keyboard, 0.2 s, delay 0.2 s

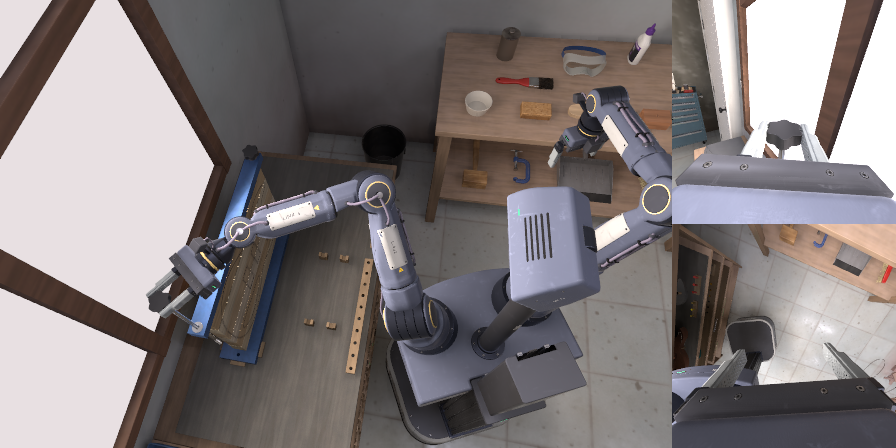R 558 1117 744, 0 100 0, 97 0 26, 110. L -458 904 288, -74 7 -67, -67 0 74, 44. Base. Camera 1517, -8 89 45, 100 9 0

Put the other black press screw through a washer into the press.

L> d1 f28 x10
